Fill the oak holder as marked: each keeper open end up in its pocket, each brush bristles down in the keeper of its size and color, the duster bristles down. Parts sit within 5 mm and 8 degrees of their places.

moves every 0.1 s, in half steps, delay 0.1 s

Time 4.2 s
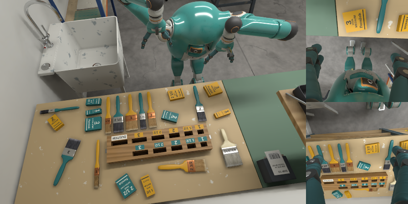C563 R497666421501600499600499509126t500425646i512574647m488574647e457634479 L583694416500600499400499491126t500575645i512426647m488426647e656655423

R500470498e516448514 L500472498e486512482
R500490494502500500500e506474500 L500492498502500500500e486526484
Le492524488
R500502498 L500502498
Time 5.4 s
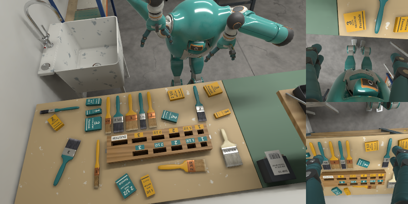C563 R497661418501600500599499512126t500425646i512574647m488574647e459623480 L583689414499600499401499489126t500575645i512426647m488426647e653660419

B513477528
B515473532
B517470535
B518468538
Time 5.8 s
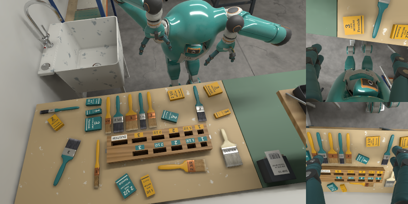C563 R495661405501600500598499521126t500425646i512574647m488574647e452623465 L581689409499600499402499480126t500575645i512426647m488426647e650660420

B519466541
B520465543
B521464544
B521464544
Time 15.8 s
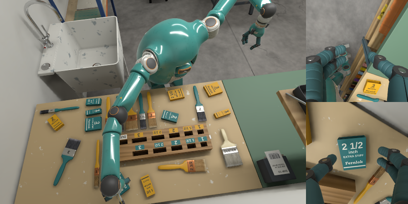C563 R445734253491600498419491443079t500452646i512547647m488547647e449685329 L644710458500600500544500410041t500529646i512471647m488471647e627659530

R506538504
R506546502500498502500
R504546502
R502542500
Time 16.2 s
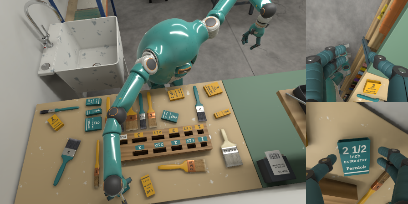C563 R446742254490599498419491442079t500452646i512547647m488547647e447688330 L644710458500600500544500410041t500529646i512471647m488471647e627659530

R500532500
R500522500
R500512500
R500504500
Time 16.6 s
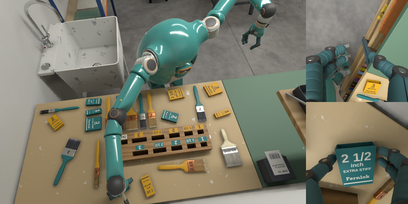C563 R446749254490599498419491442079t500452646i512547647m488547647e447691330 L644710458500600500544500410041t500529646i512471647m488471647e627659530

hold
Rt500505500i500496500m500496500
Rt500511500i500488500m500488500
Rt500504500i500498500m500498500
Rt500507500i500497500m500497500
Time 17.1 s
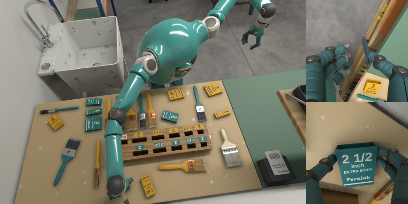C563 R447749254490600498419491442071t500455646i512543647m488543647e447691330 L644710458500600500544500410041t500529646i512471647m488471647e627659530

Rm500498500
Ri500496500m500496500
Rt500506499m500495499
Ri500496499
Rt500507499i500496499
R500498500m500495500
R500482506
R498458514
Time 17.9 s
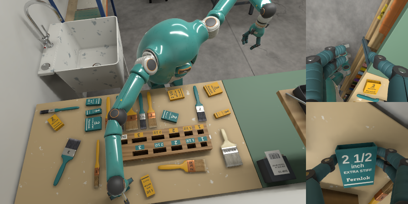C563 R447749254490599498419491442067t500458645i512541646m488541646e447691330 L644710458500600500544500410041t500529646i512471647m488471647e627659530

R500432526502500500500
R506414536
R514406536
R518410532
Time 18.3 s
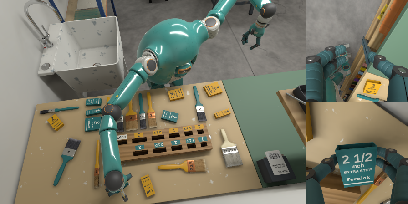C563 R447739258490599499419491442067t500458645i512541646m488541646e440684334 L644710458500600500544500410041t500529646i512471647m488471647e627659530

R518430526
R514452520
R506478512500500500500
R502494504
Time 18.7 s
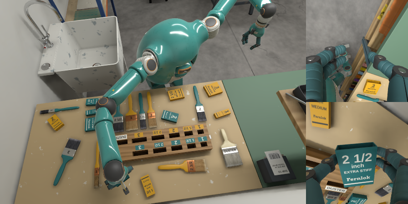C563 R450720266490599499419491442067t500458645i512541646m488541646e436677337 L644710458500600500544500410041t500529646i512471647m488471647e627659530

hold
hold
B499501499
B493504490
B482509473
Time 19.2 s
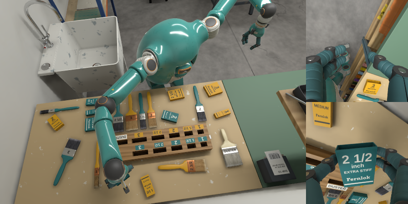C563 R451719266490599499419491442067t500458645i512541646m488541646e436676337 L644710457500600500544500410041t500529646i512471647m488471647e627659530

B470515455
R496494508498502498500 B462520444
B460521441
B464519446
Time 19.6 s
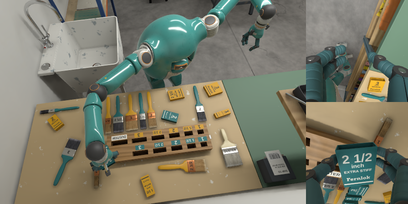C563 R427720288490599500413491452067t500458645i512541646m488541646e421676360 L642710455500600500533500406041t500529646i512471647m488471647e633659529

B472515458
B484509475
hold
hold
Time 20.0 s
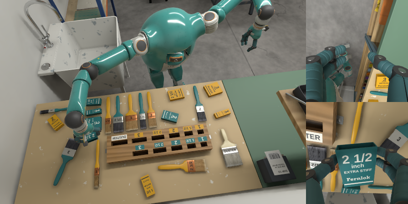C563 R405719316490600500407491464067t500458645i512541646m488541646e408676388 L640710454500600500521500402041t500529646i512471647m488471647e641659528

hold
hold
hold
hold
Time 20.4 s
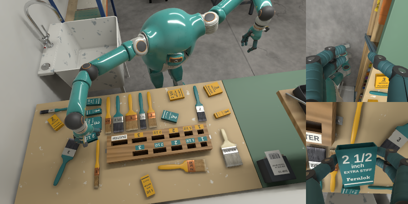C563 R405720315490600501407491464067t500458645i512541646m488541646e408676387 L640710453500600500521500402041t500529646i512471647m488471647e641659528

hold
R508484498494492500500
R516466500484482498500
R526462500470474496500
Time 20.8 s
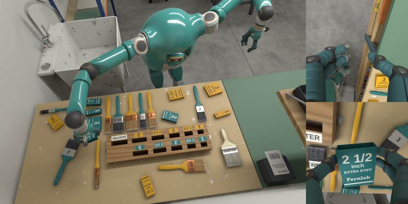C563 R406719315490600500407491463066t500458645i512541646m488541646e408675388 L640710453500600500521500402041t500529646i512471647m488471647e641659528

R538470498460468492500
R550476496454466488500e491380594
R556480496450468482500e501396590
R564484494444468472500e498432584
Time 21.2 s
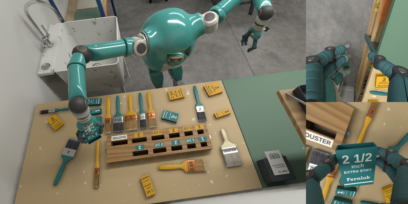C563 R414712314498596471418482446066t500458645i512541646m488541646e403657404 L640710453500600500521500402041t500529646i512471647m488471647e641658528

R576488492442468466500e490468570
R590490487442470460500
R602492483446474456500
R604498481456486456500
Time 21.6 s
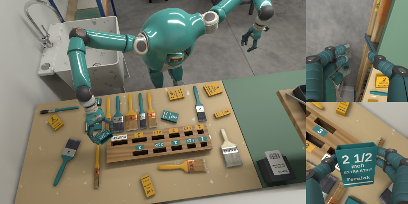C563 R432708311529573438426476438066t500458645i512541646m488541646e401648419 L640710453500600500521500402041t500529646i512471647m488471647e641659528

R606500481464496458500
R610504483468506460500
R610506483472514460500
R608508485476522462500
